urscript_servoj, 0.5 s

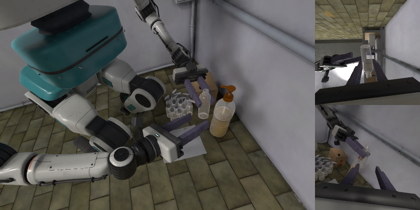R joints 3 25 -38 93 98 -31 74, 415 37 414, 37 89 -26, 89 -27 36, 62. L joints -17 37 -26 100 -19 22 47, 415 116 430, 71 -70 -10, 69 72 -12, 37. Torso joints 12. Camera 500 -226 833, -43 49 -76, 84 52 -15
servoj([0.0473, 0.4341, -0.6648, 1.6274, 1.7160, -0.5381, 1.2935]) # right
rq_move(131) # right
servoj([-0.3028, 0.6404, -0.4564, 1.7369, -0.3402, 0.3922, 0.8209]) # left
rq_move(181) # left
set_torso([0.012])

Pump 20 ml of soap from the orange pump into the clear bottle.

servoj([0.1812, 0.5467, -0.8673, 1.6483, 1.8508, -0.3733, 1.1654]) # right
servoj([-0.3293, 0.7595, -0.4759, 1.8114, -0.3279, 0.2417, 0.8890]) # left
rq_move(189) # left
